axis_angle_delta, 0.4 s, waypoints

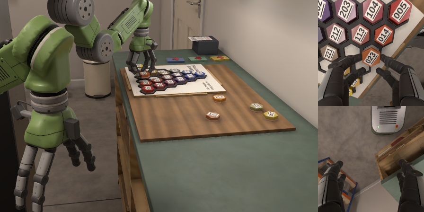R 392 -237 148, 0 0 -100, 0 100 0, 126, tips 18 -74 147, 18 74 147, -18 74 147, -18 -74 147. L 88 612 60, 0 0 -100, -38 -92 0, 38, tips 18 27 147, 18 -27 146, -18 -20 145, -18 21 146. Base. Camera 811 -674 554, -41 82 -40, 89 45 2

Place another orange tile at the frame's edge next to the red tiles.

right position: 0.0 0.0 0.0; rotation: -0.63 -0.78 0.02 0.1
left position: 0.0 0.0 -0.4; rotation: 0.41 0.84 -0.35 0.3; gripper: 2.3; thumb: 0.0 -0.3 -0.1; index: 0.0 0.6 -0.1; middle: 0.0 0.0 0.0; ring: 0.0 0.0 0.0
base: 0.0 0.0 0.0
